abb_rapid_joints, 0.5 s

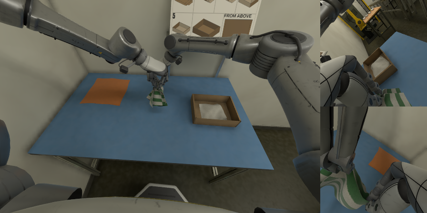R joints 91 31 -83 78 117 -54 -33, 670 60 975, -7 -7 -99, 0 100 -7, 0, tips 16 37 134, 21 50 134, 5 45 132, -11 52 131. L joints 113 57 -127 108 -11 20 92, 570 49 1041, 14 -7 -99, 0 100 -7, 0, tips 16 -36 134, 24 -50 134, 4 -53 135, -11 -51 131. Torso joints 719. Base. Head 5 50. Camera 134 8 1413, 64 6 -77, 9 -100 0
T_ROB_R: MoveAbsJ [90.8,30.7,-82.9,77.7,117.4,-54.4,-32.6], vmax, fine, tool0;
T_ROB_R: g_MoveTo 0.0;
T_ROB_R: Set_thumb [16.4,37.5,133.7];
T_ROB_R: Set_index [21.2,50.4,134.2];
T_ROB_R: Set_middle [5.4,44.9,132.4];
T_ROB_R: Set_ring [-11.1,51.6,131.4];
T_ROB_L: MoveAbsJ [113.1,56.8,-127.1,108.3,-10.7,19.9,92.2], vmax, fine, tool0;
T_ROB_L: g_MoveTo 0.0;
T_ROB_L: Set_thumb [16.1,-35.7,133.8];
T_ROB_L: Set_index [24.5,-50.2,134.4];
T_ROB_L: Set_middle [4.0,-52.9,134.8];
T_ROB_L: Set_ring [-11.2,-51.2,131.2];
Set_torso [719.3];
Set_base [0.0,0.0,0.0];
Set_head [4.9,49.9];

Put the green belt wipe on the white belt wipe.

T_ROB_R: MoveAbsJ [85.9,35.7,-79.1,83.3,117.4,-47.9,-36.7], vmax, fine, tool0;
T_ROB_R: Set_thumb [18.4,58.1,125.7];
T_ROB_R: Set_index [21.3,39.3,129.6];
T_ROB_R: Set_middle [5.4,44.0,131.9];
T_ROB_R: Set_ring [-11.1,52.4,131.4];
T_ROB_L: MoveAbsJ [115.6,50.9,-131.5,107.3,-10.5,19.9,96.0], vmax, fine, tool0;
T_ROB_L: g_MoveTo 0.5;
T_ROB_L: Set_thumb [20.9,-74.1,115.5];
T_ROB_L: Set_index [18.9,-30.9,124.3];
T_ROB_L: Set_middle [5.3,-42.3,128.9];
T_ROB_L: Set_ring [-11.1,-51.2,130.8];
